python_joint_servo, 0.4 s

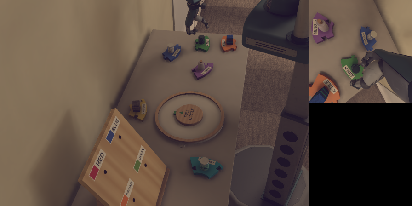R joints 20 67 88 25 -59, 502 -182 973, -47 -38 -80, 62 51 -60, 38, tips 15 13 124, 22 65 96, 5 68 101. Torso joints 935. Base. Camera -274 1238 2039, 45 -56 -70, -83 -55 -9
arm.servo_j([0.346, 1.175, 1.539, 0.429, -1.032])
arm.gripper.move(0.038)
arm.move_thumb(0.015, 0.013, 0.124)
arm.move_index(0.022, 0.065, 0.096)
arm.move_middle(0.005, 0.068, 0.101)
torso.move(0.935)
base.move(0.000, 0.000, 0.000)

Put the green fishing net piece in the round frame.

arm.servo_j([0.350, 1.235, 1.498, 0.410, -1.036])
arm.gripper.move(0.039)
arm.move_thumb(0.016, 0.013, 0.124)
arm.move_index(0.023, 0.065, 0.096)
arm.move_middle(0.005, 0.067, 0.101)
